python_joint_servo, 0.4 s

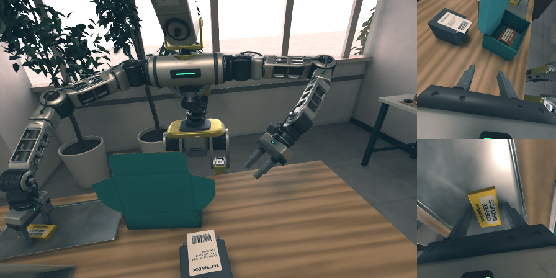R joints 75 53 -107 57 -93 63 -79, 488 -490 24, -1 -17 -98, 100 -4 0, 72. L joints 83 83 -109 117 -53 33 -67, 384 224 159, 27 -72 -65, -94 -35 0, 50. Torso joints 467. Base. Camera 943 115 584, -88 -5 -48, -2 100 -6
right.servo_j([1.313, 0.929, -1.863, 1.002, -1.620, 1.096, -1.380])
right.gripper.move(0.072)
left.servo_j([1.454, 1.444, -1.905, 2.037, -0.930, 0.576, -1.176])
left.gripper.move(0.050)
torso.move(0.467)
base.move(0.000, 0.000, 0.000)

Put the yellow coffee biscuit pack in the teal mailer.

right.servo_j([1.309, 0.930, -1.864, 1.003, -1.622, 1.090, -1.379])
left.servo_j([1.454, 1.444, -1.905, 2.036, -0.929, 0.576, -1.177])
